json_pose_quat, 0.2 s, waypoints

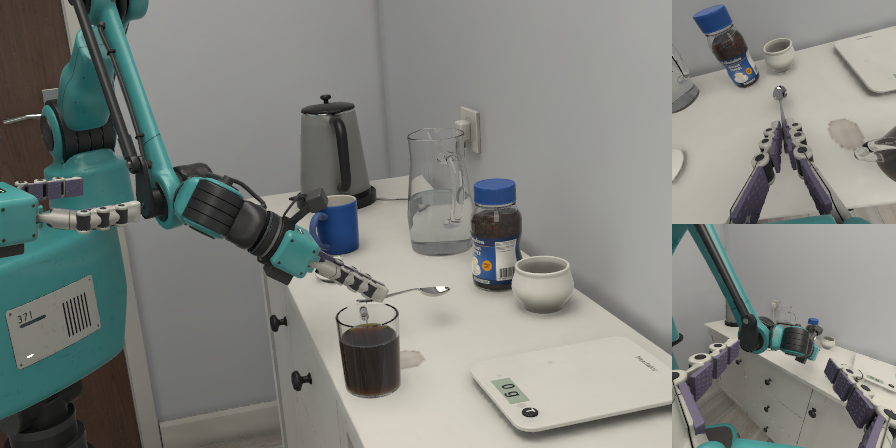R 456 -146 1065, 18 97 -13, 97 -20 -12, 116. L 651 127 868, 55 59 -59, 72 -70 -2, 7. Camera 1246 -822 1307, -54 79 -29, 84 54 -9
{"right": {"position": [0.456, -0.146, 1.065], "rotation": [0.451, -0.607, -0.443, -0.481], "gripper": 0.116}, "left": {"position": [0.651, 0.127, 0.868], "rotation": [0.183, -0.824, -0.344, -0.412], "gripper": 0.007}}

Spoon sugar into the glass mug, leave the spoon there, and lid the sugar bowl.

{"right": {"rotation": [0.451, -0.608, -0.443, -0.481]}, "left": {"position": [0.657, 0.169, 0.908], "rotation": [0.149, -0.864, -0.328, -0.351], "gripper": 0.000}}
